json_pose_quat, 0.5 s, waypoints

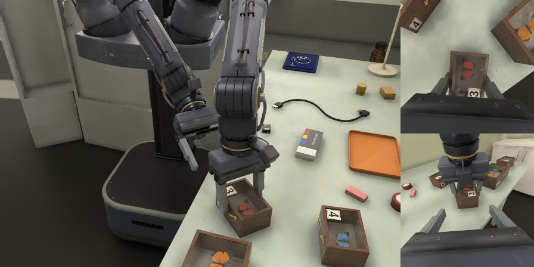R 555 342 68, 70 57 -42, 63 -78 0, 100. L 641 412 33, 14 11 -98, 63 -77 0, 70. Camera 1175 461 561, -80 -20 -56, -24 97 -1
{"right": {"position": [0.555, 0.342, 0.068], "rotation": [0.181, -0.795, -0.282, -0.506], "gripper": 0.100}, "left": {"position": [0.641, 0.412, 0.033], "rotation": [0.029, -0.938, -0.336, -0.083], "gripper": 0.070}}

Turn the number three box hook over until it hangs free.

{"left": {"rotation": [0.029, -0.938, -0.335, -0.083], "gripper": 0.090}}
